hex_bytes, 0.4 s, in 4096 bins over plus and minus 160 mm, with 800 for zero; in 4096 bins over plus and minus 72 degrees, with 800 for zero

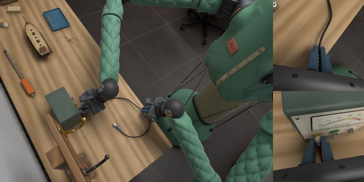R -158 858 293, -60 78 -20, -56 -22 80, 14. L 144 860 307, -47 85 24, 47 0 89, 4. Camera 897, 11 90 43, 99 -12 0

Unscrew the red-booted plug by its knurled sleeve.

7FF7E27FA4C87FD5A0FFF7FD7FE7FE8018007FFFFF
